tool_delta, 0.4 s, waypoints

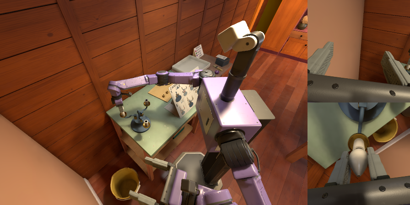R -273 791 702, 2 100 0, 30 -1 -95, 34. L -52 455 132, -93 7 35, 36 13 92, 94. Base. Camera 1001, -3 72 69, 100 4 0

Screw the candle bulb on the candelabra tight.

R500500500500500477515 L500500500
